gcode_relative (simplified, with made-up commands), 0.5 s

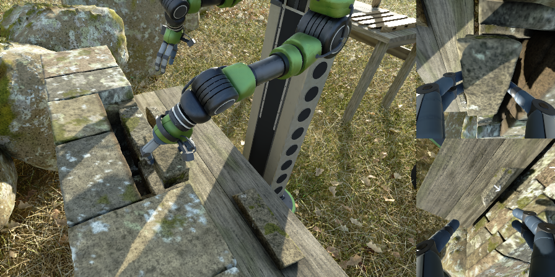R 295 -233 928, 28 -2 -96, 66 73 18, 93, tips 0 -56 145, 12 55 147, -12 54 147. L 465 205 903, 8 -31 -95, 100 0 8, 63, tips 0 40 145, 12 -41 147, -12 -40 147. Base. Camera 620 675 1389, -38 -65 -65, -88 46 5

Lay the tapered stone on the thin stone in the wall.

T1 G91 G1 X-0.3 Y0.0 Z0.1
T2 G91 G1 X7.9 Y0.2 Z-10.8 A0.6 B0.1 C0.3 S48.2
